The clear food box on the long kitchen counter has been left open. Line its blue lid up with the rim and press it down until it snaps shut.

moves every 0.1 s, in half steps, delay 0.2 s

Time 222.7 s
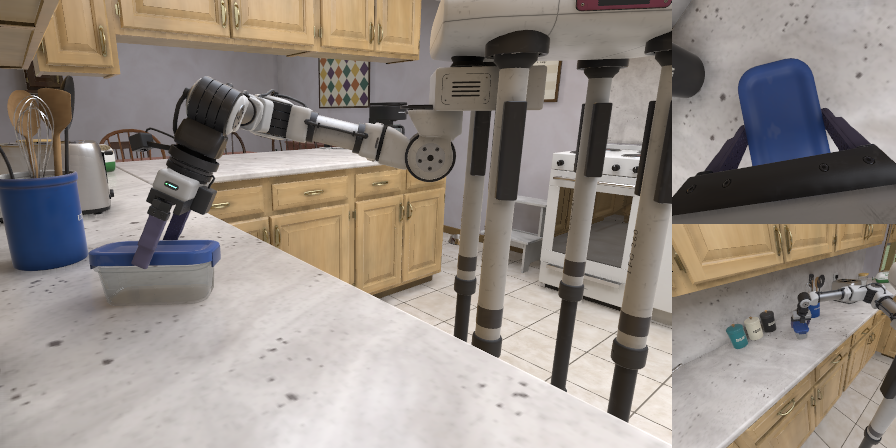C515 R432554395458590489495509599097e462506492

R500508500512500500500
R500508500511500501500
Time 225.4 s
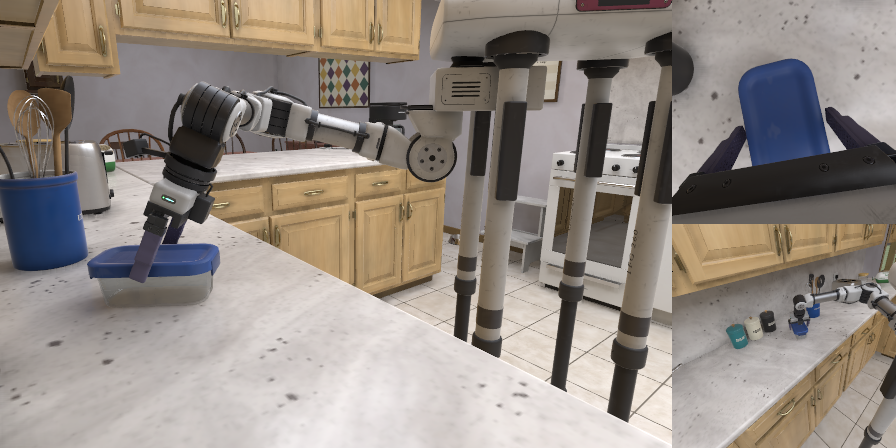C515 R432556394457590498495500600110e462504487

R518432501e511464497
R538430501e513458501
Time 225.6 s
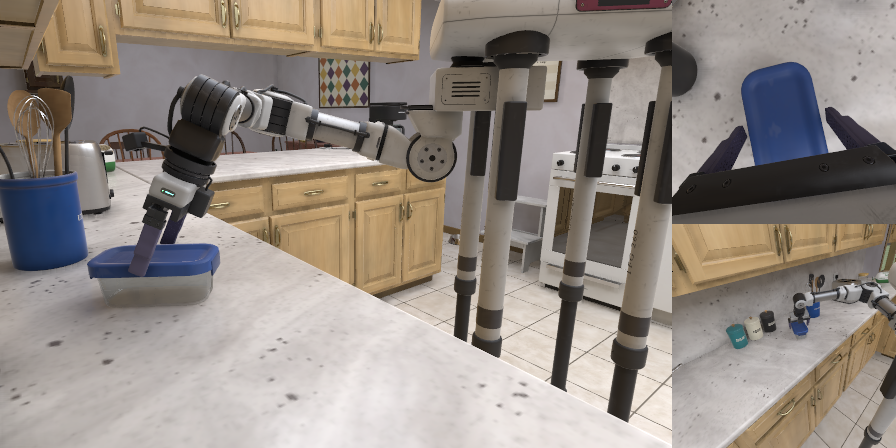C515 R432551394457590498495500600110e463502487

R561440502e513462501
R579456503e511470501
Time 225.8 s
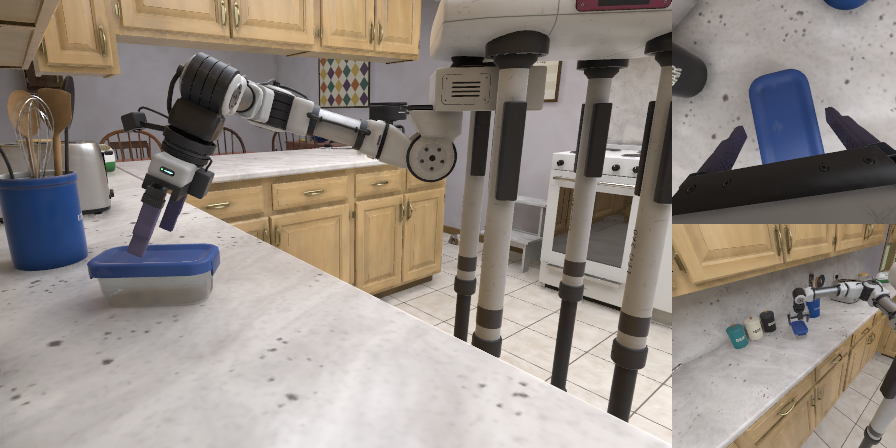C515 R434544395457590498495500600110e464498487

R580472504501500498500e509478500
R571478504e508480498
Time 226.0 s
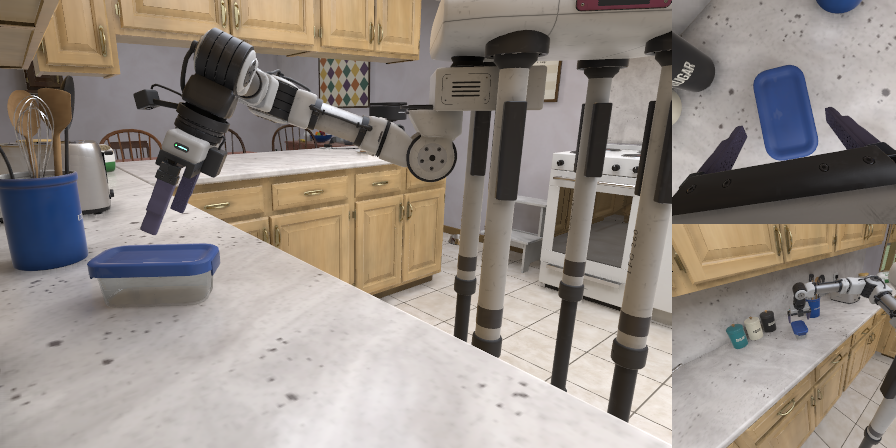C515 R441538395457590497495500600110e466494487

R554486503e506486497
R537490503
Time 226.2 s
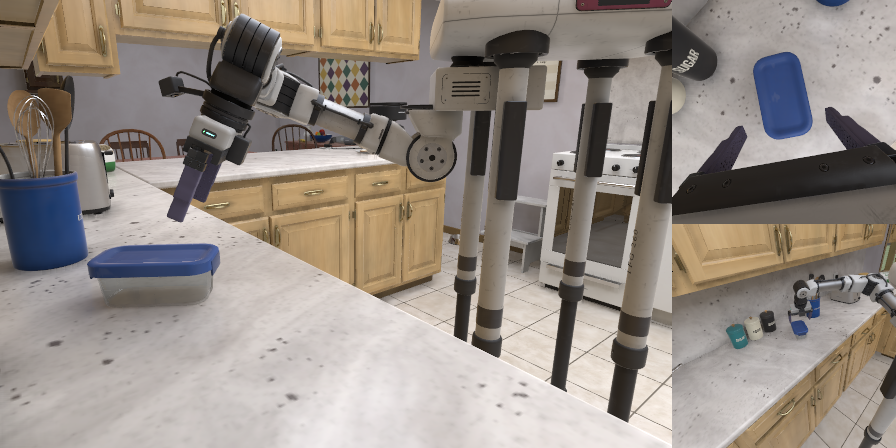C515 R450535395457590498495500600110e466492487

R521494500
hold
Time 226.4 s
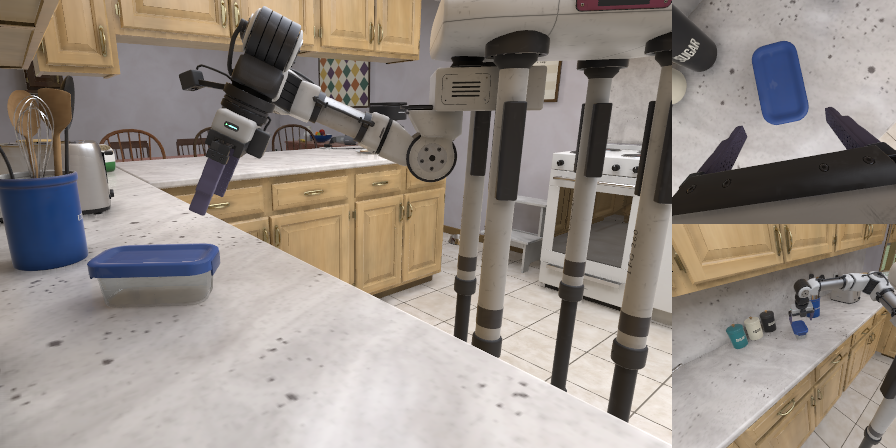C515 R455534396457590498495500600110e467491487

hold
hold
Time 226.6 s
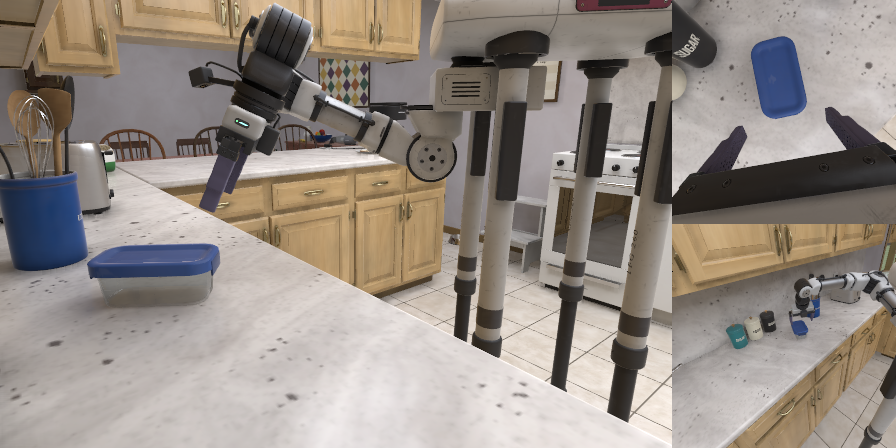C515 R457533396457590498495500600110e467491486

hold
hold
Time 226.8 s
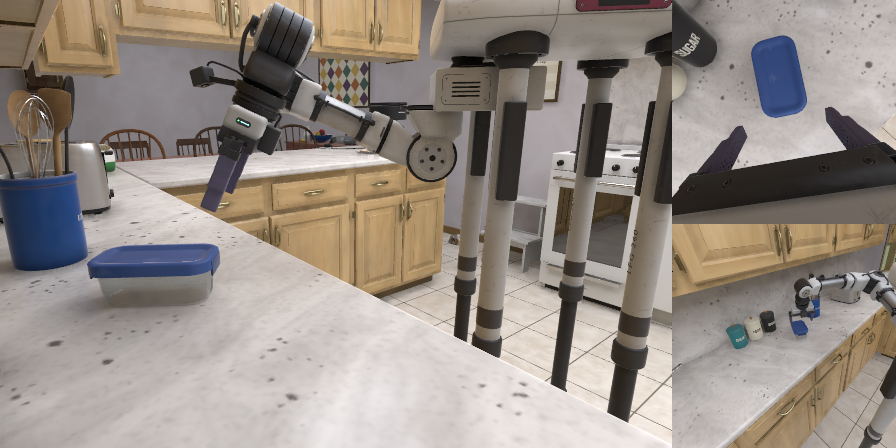C515 R457533396457590498495500600110e467491486

hold
hold
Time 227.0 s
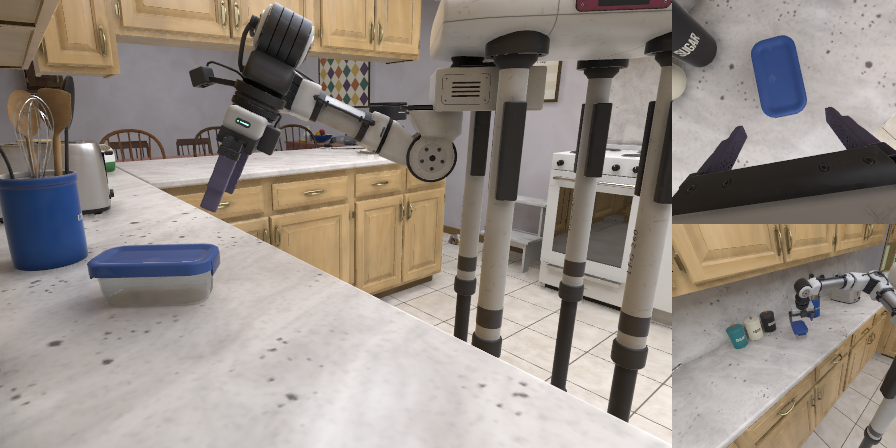C515 R457533396457590498495500600110e467491486

hold
hold
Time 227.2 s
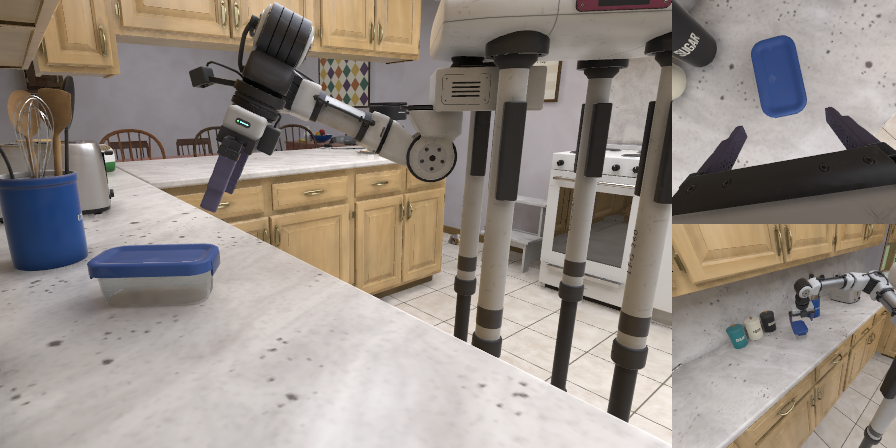C515 R457533396458590498495500600110e467491486

hold
hold
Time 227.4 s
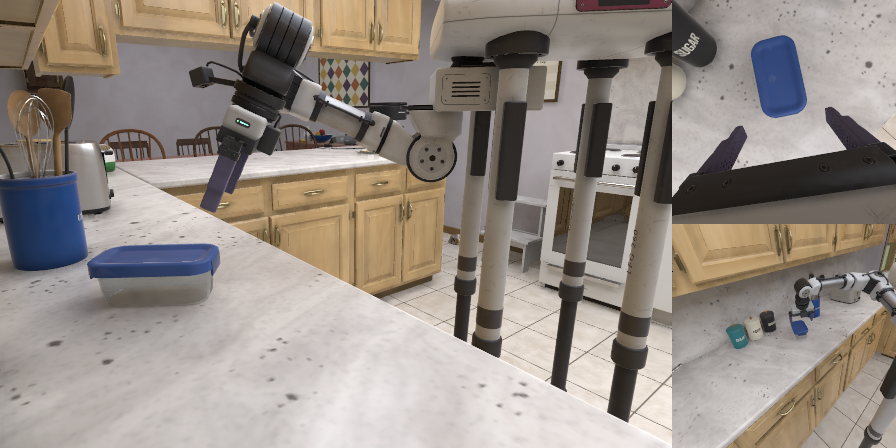C515 R457533396458590498495500600110e467491486

done
